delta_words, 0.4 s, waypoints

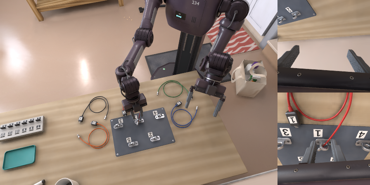R -49 868 392, 10 96 -25, 93 0 36, 32. L 228 706 341, -29 71 -64, 95 12 -29, 110. Camera 908, -4 85 52, 100 5 0

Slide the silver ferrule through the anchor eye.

R right 4 up 17 near 32 tipnear 2 cw 11 tipright 1 L right 0
